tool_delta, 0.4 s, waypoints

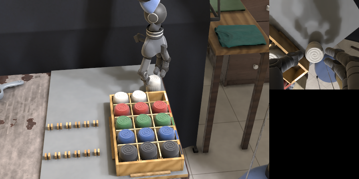R 66 871 1206, -1 100 0, 63 0 78, 57, tips 0 -40 177, 15 39 178, -15 39 179. Camera 972, 0 61 79, 100 1 0

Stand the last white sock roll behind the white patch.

R500500507500500499486t500509500i500492500m500496500
